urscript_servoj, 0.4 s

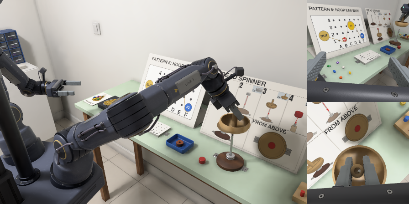R joints 101 36 94 83 -79 66 -137, 403 -659 217, 34 -47 -82, -80 -60 0, 17. L joints 8 12 -15 138 88 70 23, 379 110 202, 50 -86 -7, -86 -50 2, 110. Torso joints 459. Camera -409 -814 696, 75 46 -46, 49 -87 -7
servoj([1.7604, 0.6218, 1.6329, 1.4417, -1.3818, 1.1593, -2.3833]) # right
rq_move(215) # right
servoj([0.1445, 0.2057, -0.2704, 2.4156, 1.5363, 1.2211, 0.4026]) # left
rq_move(0) # left
set_torso([0.459])

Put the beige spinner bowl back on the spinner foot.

servoj([1.7565, 0.6296, 1.6212, 1.4638, -1.3889, 1.1438, -2.3730]) # right
rq_move(255) # right
